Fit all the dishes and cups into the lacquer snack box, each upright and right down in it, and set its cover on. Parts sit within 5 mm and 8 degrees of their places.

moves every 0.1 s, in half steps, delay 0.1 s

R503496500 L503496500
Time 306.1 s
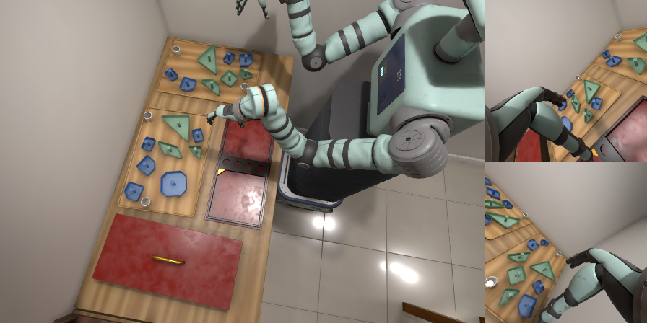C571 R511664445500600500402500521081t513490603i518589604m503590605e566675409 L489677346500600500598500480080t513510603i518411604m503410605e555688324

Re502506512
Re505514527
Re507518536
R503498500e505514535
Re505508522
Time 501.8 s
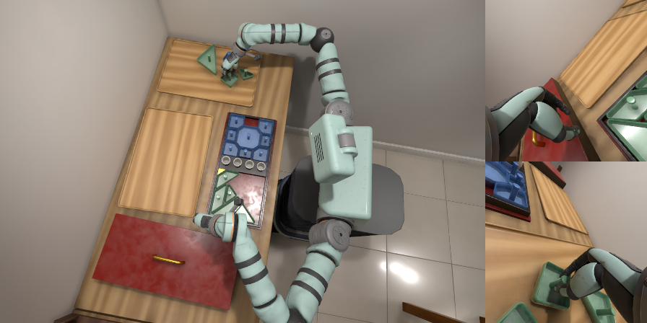C571 R489734433500600500413500451002t513528604i513548605m505537561e582691444 L472712272500600500598500481014t512479605i513442605m505463562e531680203

R502496496m500500497
hold
Rm500500497
hold
R502494499
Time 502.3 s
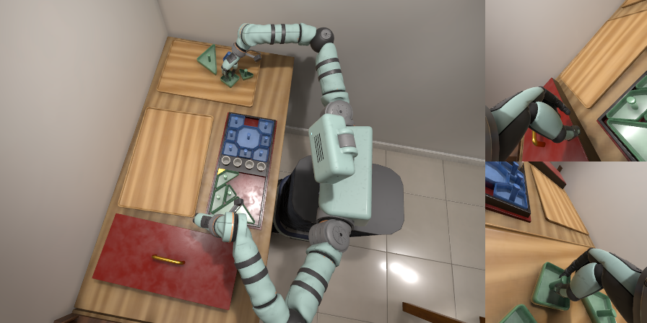C571 R489734433500600500413500451002t513527604i514548605m505537557e582691444 L472712272500600500598500481014t512479605i513442605m505463562e531680203

R502484499t501507498m500500498
R502470496
R504450489
R504432476
R506440448500504500500
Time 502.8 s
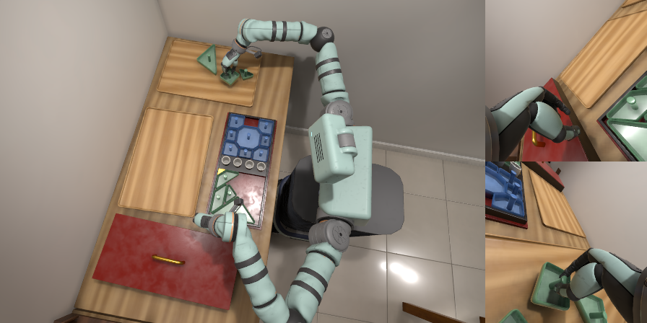C571 R490724431500600500413500451002t513527604i514548605m505537555e582689443 L472712272500600500598500481014t512479605i513442605m505463562e531680203

R509460420500506500500
R512478404500506500500
R512490396500506500500e486486493
R513496393500506500500e480484491
R513496393500506500500
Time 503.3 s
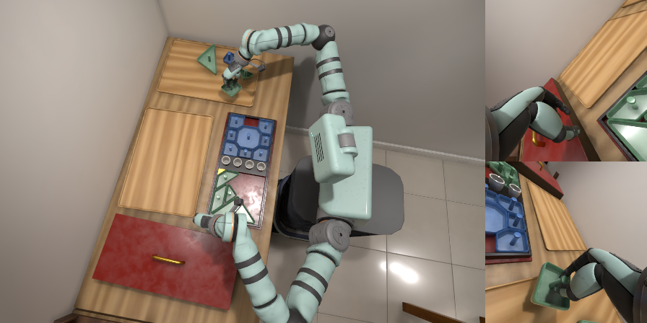C571 R492719402500600501410500457002t513528604i514548605m505537555e580686442 L472712272500600500598500481014t512479605i513442605m505463562e531680203

R513498393499506498500
R511498392497506500500
R511496392497508500500
R513494393498508501500
R512496396500506500500e440472462
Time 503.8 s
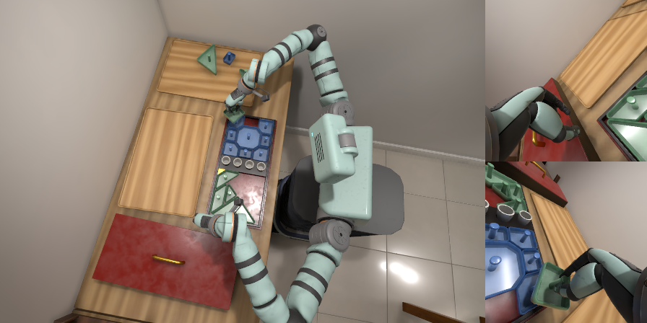C571 R495719375500600501407500463002t513528604i514548605m505537555e568681437 L472712272500600500598500481014t512479605i513442605m505463562e531680203

R513496393499506498500e438466453
R513496393497506500500
R511498394498506501500
R514498395500508500500
R514496395500508500500
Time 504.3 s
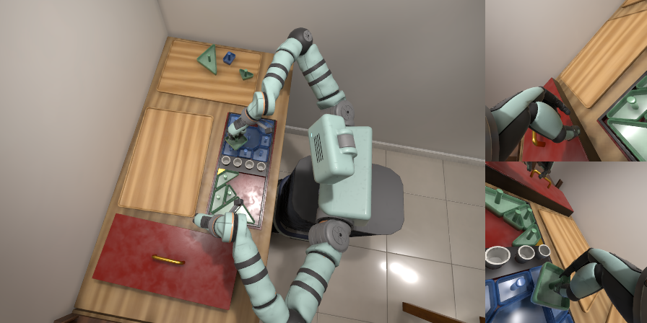C571 R497719346500600501405500469002t513528604i514548605m505537555e551671420 L472712272500600500598500481014t512479605i513442605m505463562e531680203

R513496393497506500500
R511496394497506500500
R512498399498506501500
R512500404498506501500
R511514426498506501500
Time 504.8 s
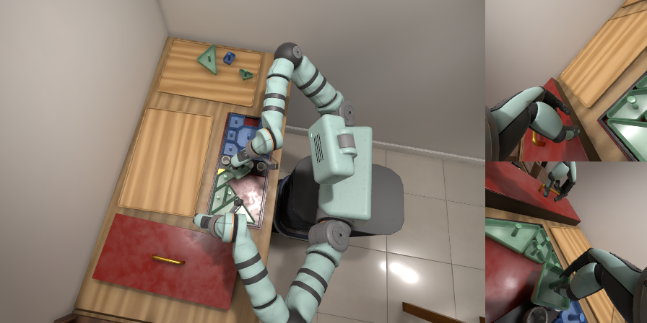C571 R500720314500600501403500476002t513528604i514548605m505537555e539663394 L472712272500600500598500481014t512479605i513442605m505463562e531680203

R509530451
R504528476
R503520495
R504510502499500498500
hold
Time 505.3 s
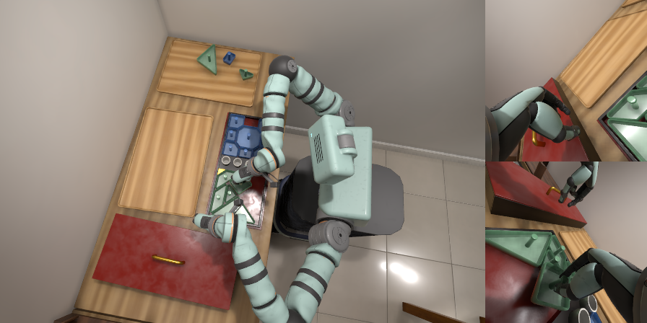C571 R501726309500600501403500477002t513528604i514548605m505537555e535665387 L472712272500600500598500481014t512479605i513442605m505463562e531680203

R501496502
hold
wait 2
R503496503
R504496505
hold
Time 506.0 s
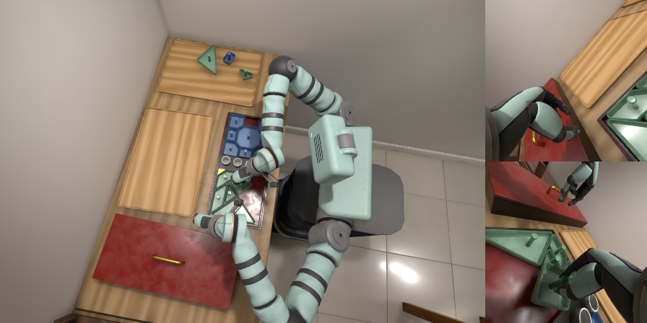C571 R501726310500600500403501477002t513528604i514548605m505537555e535665387 L472712272500600500598500481014t512479605i513442605m505463562e531680203

hold
hold
R500500503501502504500
R498504504501502507500
R501510504
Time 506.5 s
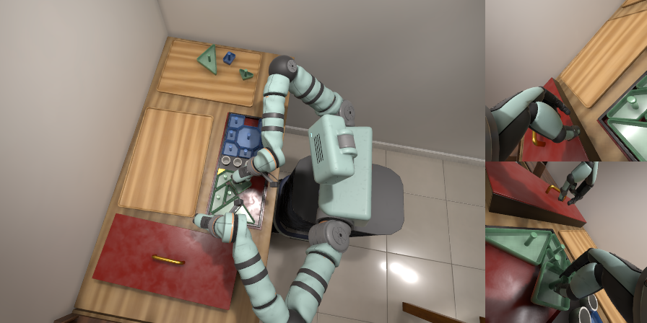C571 R500727310498600501403498478002t513528604i514548605m505537555e535665387 L472712272500600500598500481014t512479605i513442605m505463562e531680203

R503516503
R501520502
R501518502
R504514502
R503510500
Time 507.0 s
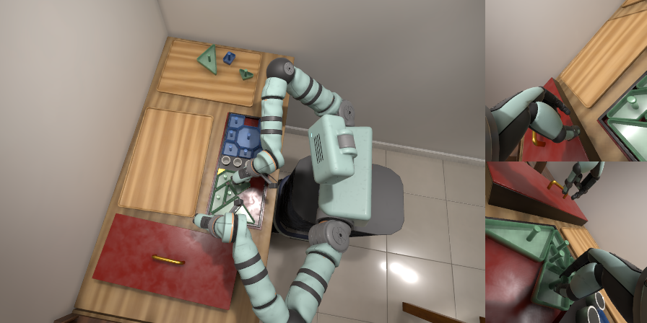C571 R500732310497600501403498478002t513528604i514548605m505537555e533667387 L472712272500600500598500481014t512479605i513442605m505463562e531680203

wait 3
Rt501505499i501496499m500500499
Rt500502500i500499500
Rt500499500i500501500m500500501
Rt500499500i500501500m500500501
Rt500498500i500502500
Rt500498500i499502500
Rt500494500i499507500m500500501
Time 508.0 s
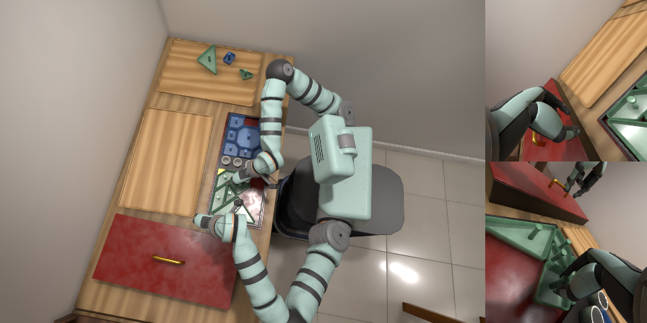C571 R500733310497600501403498478006t513525605i514550606m505537555e533668386 L472712272500600500598500481014t512479605i513442605m505463562e531680203

Rt500495500i499507500m500500502
Rt500497500m500501503
Rm500501503
Rm500501503
Rm500500502
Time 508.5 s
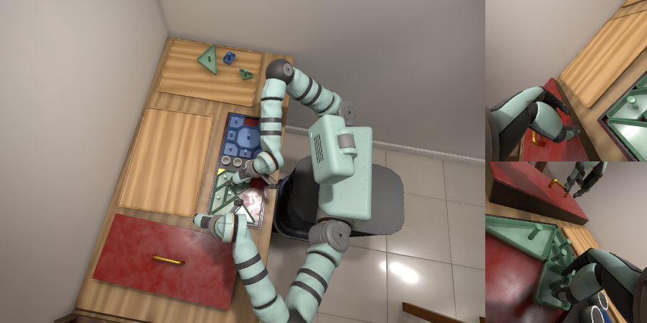C571 R500733310497600501403498478014t512521605i512557606m505538559e533667386 L472712272500600500598500481014t512479605i513442605m505463562e531680203

R503496503
R503486503m500500501
R503476503m500500501
R503462513
R504454530m500500501
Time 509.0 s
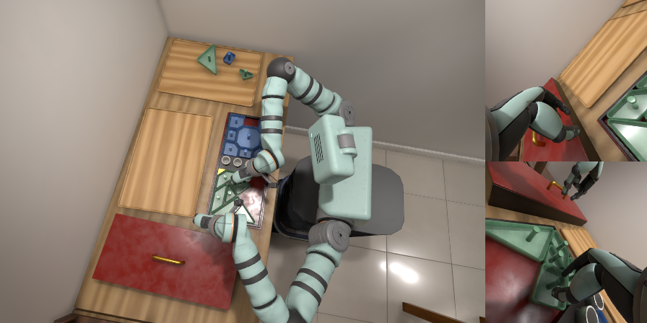C571 R500729311497600501403498478014t512521605i512558606m505538561e535665388 L472712272500600500598500481014t512479605i513442605m505463562e531680203

R506468560
R508486585m500499501
R507494599
R508496603502502499500
R509498604m500500501
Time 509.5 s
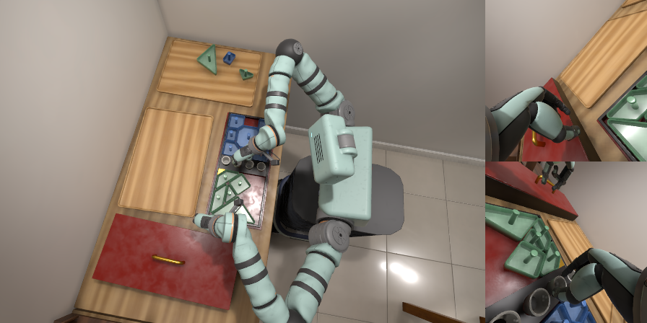C571 R501724334497600501402497478014t512521605i512558606m506537562e545667410 L472712272500600500598500481014t512479605i513442605m505463562e531680203

R507498606
R507498606e568530584
R507498606e573528572
R509498604
R509498604500500497500
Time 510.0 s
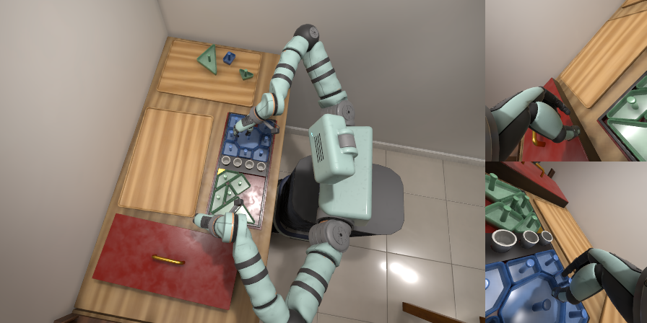C571 R504725366498600500402498478014t512521605i512558606m506537563e565676433 L472712272500600500598500481014t512479605i513442605m505463562e531680202

R506496604
R506496604
R509498604
R508498603
R508496603502502499500
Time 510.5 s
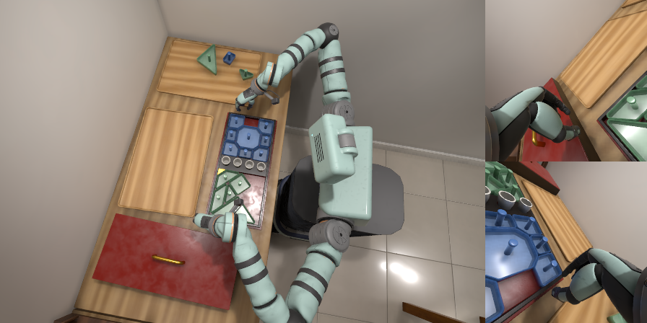C571 R505725392499600500402499478014t512521605i512558606m506537563e587685443 L472712272500600500598500481014t512479605i513442605m505463562e531680203

R506496604
R508498603
R508498603
R508496603
R508498600
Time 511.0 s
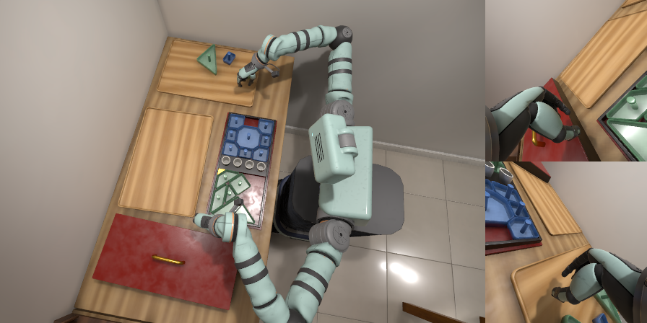C571 R507725421500600500402499479014t512521605i512558606m506537563e601689444 L472712272500600500598500481014t512479605i513442605m505463562e531680203

R506500591
R507504580
R505508553
R503508526
R502504509
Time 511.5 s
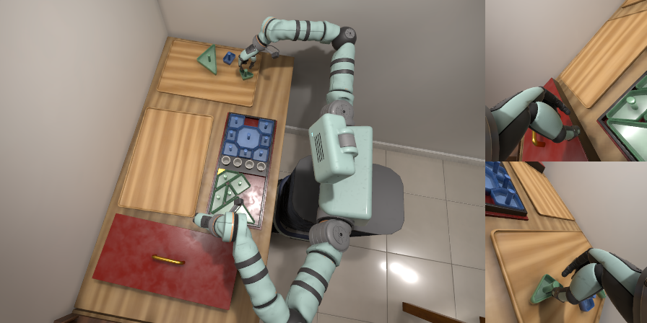C571 R508727440500600500402500479014t512521605i512558606m506537563e603690444 L472712272500600500598500481014t512479605i513442605m505463562e531680203

hold
hold
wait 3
R501496494
hold
R502496496
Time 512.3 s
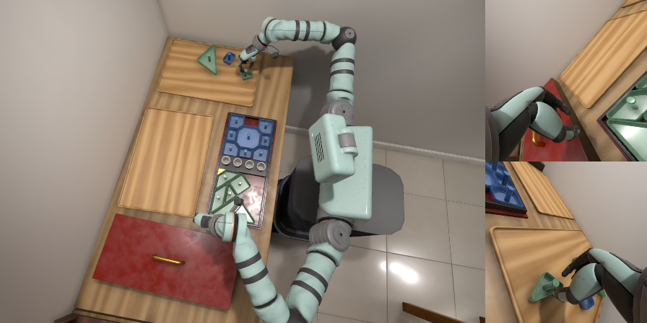C571 R508727439500600500402500479014t512521605i512558606m506537563e603690444 L472712272500600500598500481014t512479605i513442605m505463562e531680203

hold
R502496499
hold
R502504499
R504512499t500503500i500498500
R504518499t501504499i501495499m500500499
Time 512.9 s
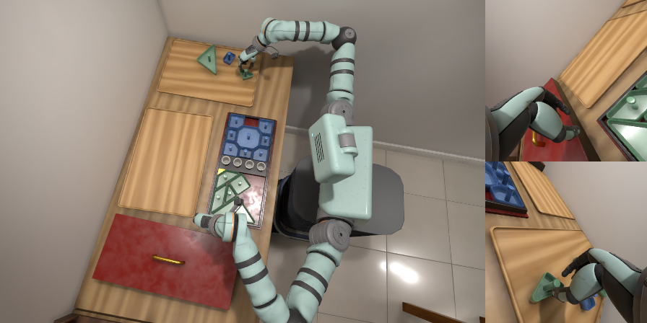C571 R508730439500600500402500479012t513522605i513557606m506537563e604690444 L472712272500600500598500481014t512479605i513442605m505463562e531680203

R502520499t500502500i500497500m499500500
R502516499t500504500i500494500
R502510499
Rt500504500i501494500
Rt500504500i501494500
